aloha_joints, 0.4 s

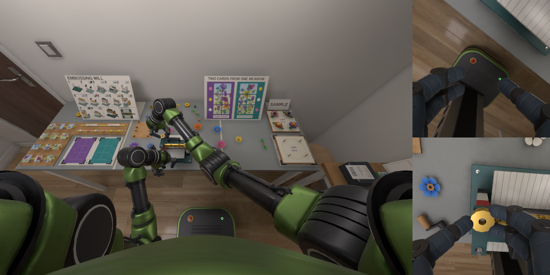R joints -41 42 66 33 -84 125, 537 254 137, 0 0 -100, 16 -99 0, 16, tips 0 -17 144, 12 17 146, -12 15 145. L joints 10 -16 143 39 -106 129, 343 200 131, 0 0 -100, 52 -86 0, 38, tips 0 28 146, 12 -27 147, -12 -27 147. Torso joints 608. Base. Head 0 57. Camera 104 2 800, 54 0 -84, 0 -100 0
[0.173, -0.284, 2.502, 0.675, -1.850, 2.258, 0.30, 0.000, 0.028, 0.146, 0.012, -0.027, 0.147, -0.012, -0.027, 0.147, -0.715, 0.726, 1.150, 0.582, -1.474, 2.184, 0.13, 0.000, -0.017, 0.144, 0.012, 0.017, 0.146, -0.012, 0.015, 0.145, 0.608, 0.000, 0.000, 0.000, 0.000, 1.000]

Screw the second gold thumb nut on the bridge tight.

[0.174, -0.283, 2.501, 0.676, -1.850, 2.258, 0.30, 0.000, 0.028, 0.145, 0.012, -0.027, 0.147, -0.012, -0.027, 0.147, -0.713, 0.735, 1.135, 0.587, -1.478, 2.172, 0.15, 0.000, -0.020, 0.144, 0.012, 0.019, 0.146, -0.012, 0.017, 0.145, 0.608, 0.000, 0.000, 0.000, 0.000, 1.000]
